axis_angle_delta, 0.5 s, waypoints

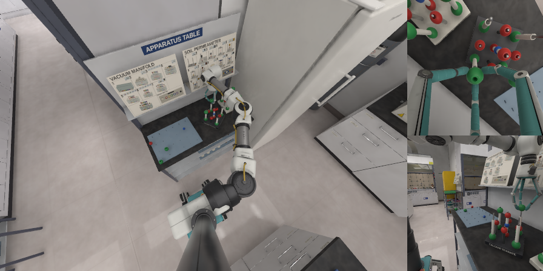R 713 -452 183, 1 2 -100, -39 92 1, 29, tips 0 -20 199, 17 10 199, -19 11 199. Base. Camera 37 -37 1112, 39 -19 -90, -45 -89 0

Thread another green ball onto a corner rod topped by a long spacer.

position: 0.0 0.0 -3.2; rotation: 0.50 -0.86 0.09 0.2; gripper: 1.4; thumb: 0.0 1.1 -0.3; index: -1.4 -1.0 -0.5; middle: 1.5 -0.9 -0.5
base: 0.0 0.0 0.0
